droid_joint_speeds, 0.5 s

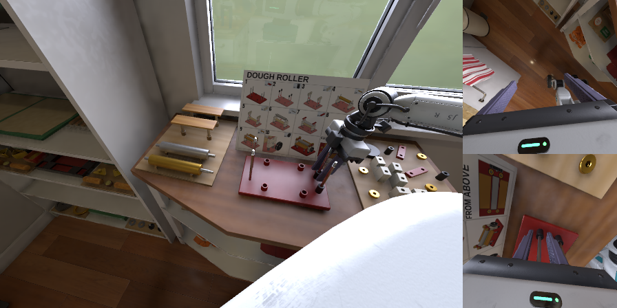R joints 82 103 -94 112 -84 72 -52, 317 -476 906, 9 16 -98, -87 50 0, 36. L joints 138 73 -124 119 108 -95 51, 360 340 1063, 0 0 -100, 13 -99 0, 128. Torso joints 391. Head -30 45. Camera 141 -41 1362, 61 -35 -71, -50 -87 0

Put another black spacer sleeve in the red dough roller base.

[0.14, 0.04, 0.46, -0.03, 0.20, 0.58, 0.02, 0.72, 0.00, 0.00, 0.00, 0.00, 0.00, 0.00, 0.00, 0.00, 0.000, 0.00, 0.00]
